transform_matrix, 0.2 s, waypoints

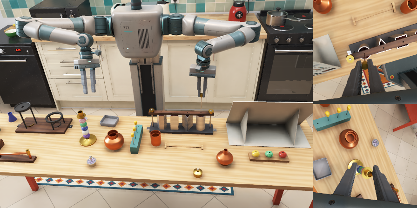R 532 -197 319, 42 4 -91, 77 -54 33, 39. L 452 388 252, 0 -1 -100, -16 -99 1, 15. Base. Camera 1675 326 1049, -81 -12 -57, -11 99 -6
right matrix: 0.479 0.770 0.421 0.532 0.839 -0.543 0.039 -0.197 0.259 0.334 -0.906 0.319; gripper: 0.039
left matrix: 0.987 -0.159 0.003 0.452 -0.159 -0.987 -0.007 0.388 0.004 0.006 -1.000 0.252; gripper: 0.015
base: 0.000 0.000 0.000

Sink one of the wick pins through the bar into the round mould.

right matrix: 0.479 0.770 0.421 0.533 0.839 -0.543 0.039 -0.197 0.259 0.335 -0.906 0.319
left matrix: 0.987 -0.159 0.003 0.451 -0.159 -0.987 -0.007 0.388 0.004 0.006 -1.000 0.250; gripper: 0.000
